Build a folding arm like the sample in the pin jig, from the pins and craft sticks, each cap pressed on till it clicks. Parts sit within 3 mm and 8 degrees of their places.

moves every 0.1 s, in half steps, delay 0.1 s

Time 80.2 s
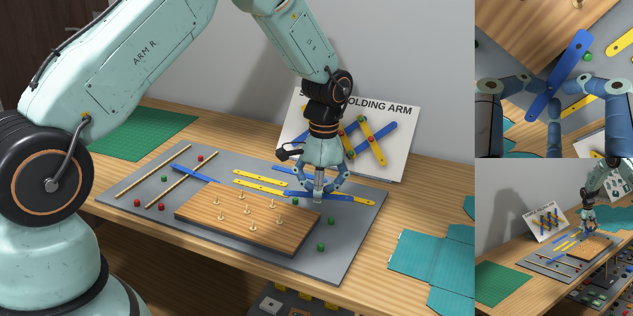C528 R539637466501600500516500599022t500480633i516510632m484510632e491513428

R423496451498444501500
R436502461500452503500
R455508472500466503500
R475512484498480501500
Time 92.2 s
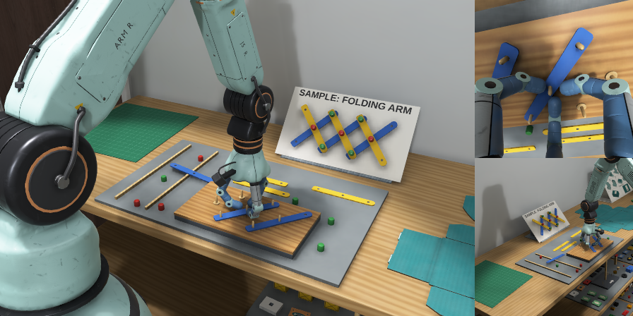C528 R502644463498600499464500593020t500480633i514509632m486509632e477505432

Rt500494500i505503500m495503500
Ri507503500m493503500
hold
Rm496501501
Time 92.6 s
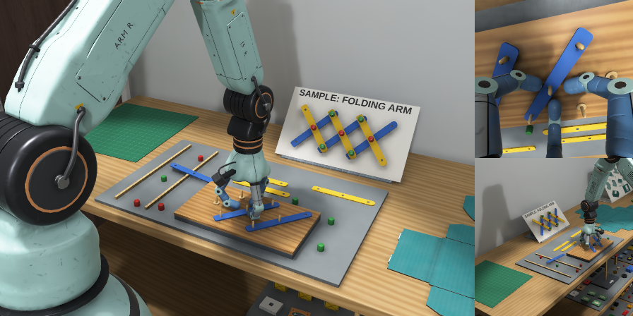C528 R502644463498600499464500593032t500474633i519512632m481512632e477505432

Ri502501501
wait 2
R500498500
R500494500
R500482500
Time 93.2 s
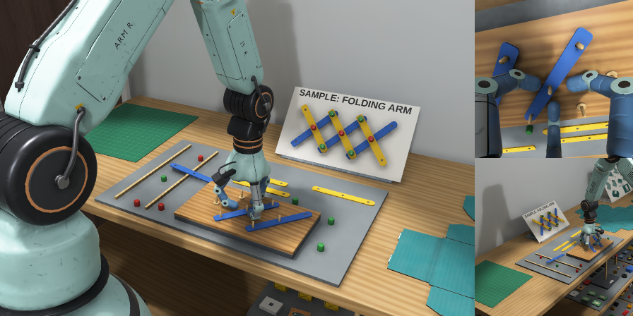C528 R502643463498600499464500593036t500474633i522513633m478513633e477505432

R497468502500502500500
R485454520501510502500
R470448542501522502500
R454460564501532502500
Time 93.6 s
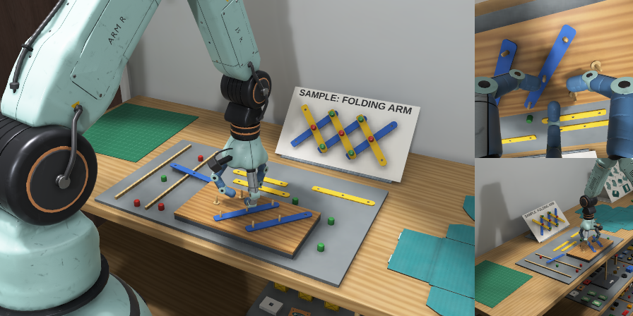C528 R500635466498600500470500595036t500474633i522513633m478513633e474501430

R443478579501540504500
R437490585501544504500
R436496587501544504500
R435502585501544504500
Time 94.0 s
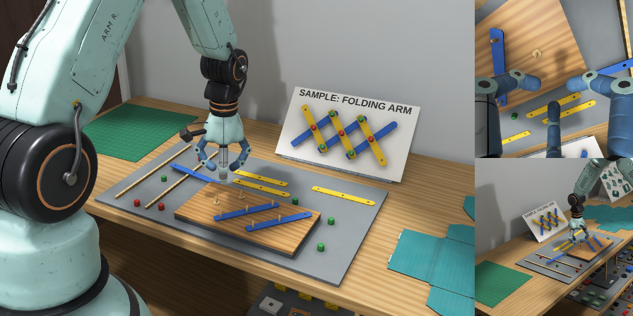C528 R487631484496600501500499600036t500474633i522513633m478513633e466500434

R437506585502544506500
R437512585502544506500
R439516581501544504500
R445522572501540504500
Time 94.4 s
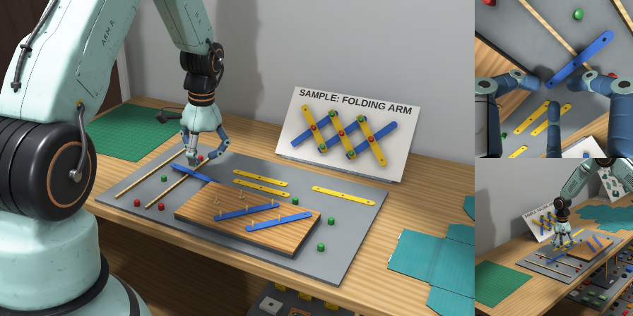C528 R473632502493600503533499595036t500474633i522513633m478513633e460506442

R454526562501532504500
R471528541501520504500
R485526520501510502500
R495516507
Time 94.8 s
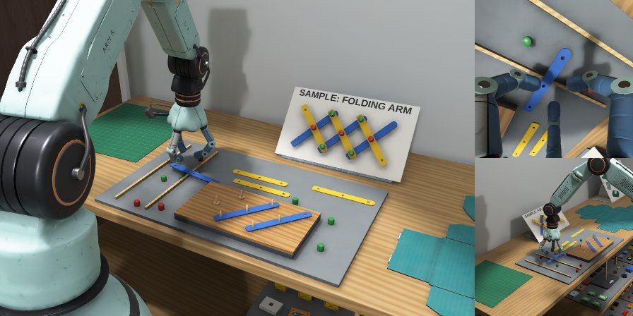C528 R465638514491600504551501586036t500474633i522513633m478513633e456514450

hold
R502500499501500502500
hold
hold
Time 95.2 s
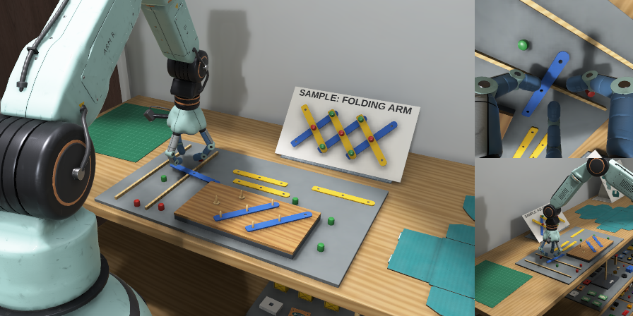C528 R464639514491599505552500585036t500474633i522513633m478513633e456515451

R492514503
R489528506
R494530505
R498524501
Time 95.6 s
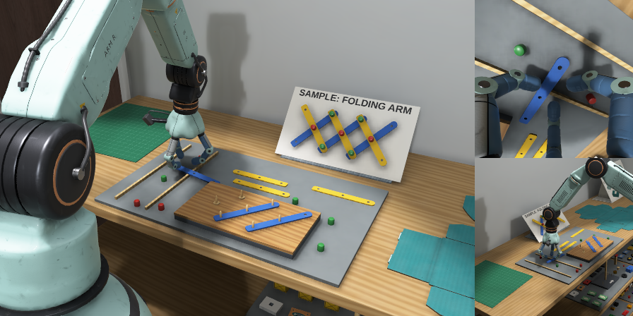C528 R463643515491599505552501585036t500474633i522513633m478513633e456518453

R499518498
R500512500
hold
hold
